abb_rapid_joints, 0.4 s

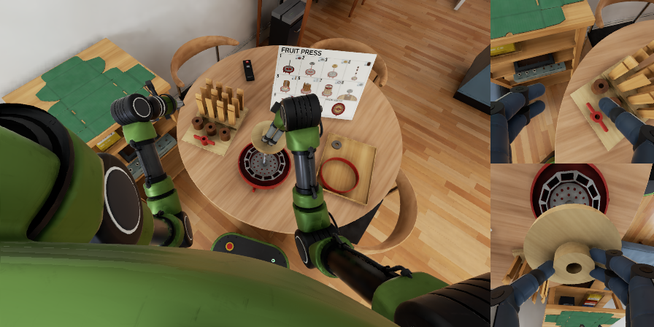R joints -32 14 121 -11 -93 -142, 494 52 1025, 2 31 -95, -100 8 1, 38, tips 0 -27 145, 12 28 146, -12 27 146. L joints 34 -2 130 33 -88 99, 488 440 999, 40 40 -82, 70 -71 0, 65, tips 0 41 145, 12 -41 147, -12 -41 147. Torso joints 635. Base. Camera 92 19 1619, 41 12 -91, 29 -96 0
T_ROB_R: MoveAbsJ [-31.9,14.0,121.1,-11.2,-93.2,-141.6], vmax, fine, tool0;
T_ROB_R: g_MoveTo 37.8;
T_ROB_R: Set_thumb [0.0,-27.4,144.5];
T_ROB_R: Set_index [11.5,27.8,146.0];
T_ROB_R: Set_middle [-11.5,27.0,145.9];
T_ROB_L: MoveAbsJ [33.9,-1.5,129.8,33.2,-87.6,99.0], vmax, fine, tool0;
T_ROB_L: g_MoveTo 64.7;
T_ROB_L: Set_thumb [0.0,41.3,145.1];
T_ROB_L: Set_index [11.5,-40.5,146.6];
T_ROB_L: Set_middle [-11.5,-40.5,146.6];
Set_torso [635.1];
Set_base [0.0,0.0,0.0];

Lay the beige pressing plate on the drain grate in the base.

T_ROB_R: MoveAbsJ [-31.8,13.9,119.7,-11.3,-92.8,-141.7], vmax, fine, tool0;
T_ROB_R: g_MoveTo 23.1;
T_ROB_R: Set_thumb [0.0,-12.8,140.6];
T_ROB_R: Set_index [11.5,15.2,143.0];
T_ROB_R: Set_middle [-11.5,14.3,142.1];
T_ROB_L: g_MoveTo 65.0;
T_ROB_L: Set_thumb [0.0,41.5,145.1];
T_ROB_L: Set_index [11.5,-41.3,146.5];
T_ROB_L: Set_middle [-11.5,-41.3,146.5];
Set_base [-0.2,-0.1,0.0];
